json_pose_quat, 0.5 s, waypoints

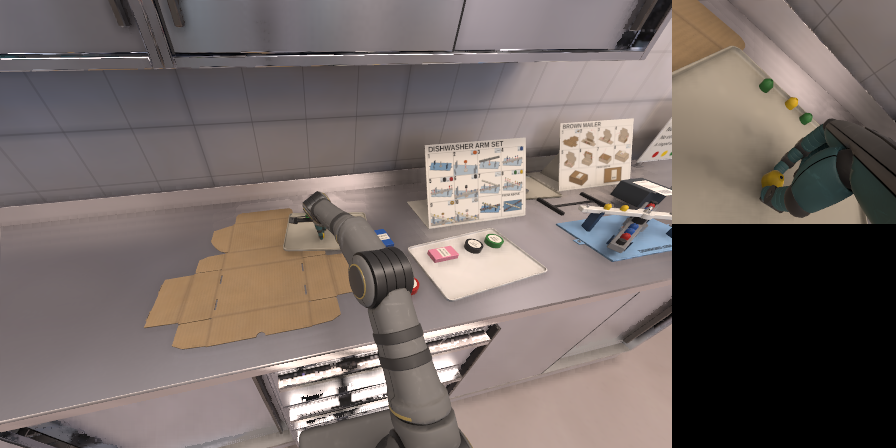R 680 58 17, 0 0 -100, 94 -33 0, 6, tips 13 26 105, 13 54 105, 5 36 62. Base. Camera 25 142 564, 78 -16 -61, -20 -98 0
{"arm": {"position": [0.680, 0.058, 0.017], "rotation": [0.001, 0.816, 0.578, 0.001], "gripper": 0.006, "thumb": [0.013, 0.026, 0.105], "index": [0.013, 0.054, 0.105], "middle": [0.005, 0.036, 0.062]}, "base": [0.000, 0.000, 0.000]}

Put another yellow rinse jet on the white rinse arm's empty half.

{"arm": {"position": [0.680, 0.058, 0.018], "gripper": 0.000, "thumb": [0.014, 0.038, 0.101], "index": [0.015, 0.042, 0.101], "middle": [0.005, 0.036, 0.058]}}
